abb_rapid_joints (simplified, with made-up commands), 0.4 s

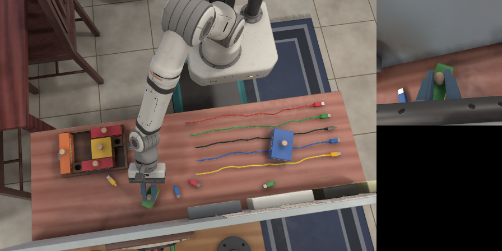R joints 40 28 116 107 24 48, 580 -345 77, 73 -10 -68, -15 -99 0, 17. Torso joints 483. Camera 615 -221 1099, -24 3 -97, 14 99 0
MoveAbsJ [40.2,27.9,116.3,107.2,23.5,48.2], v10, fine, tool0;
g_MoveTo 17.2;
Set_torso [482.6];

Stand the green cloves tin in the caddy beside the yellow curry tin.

MoveAbsJ [44.0,23.0,113.8,84.2,28.9,65.4], v300, fine, tool0;
g_MoveTo 0.4;
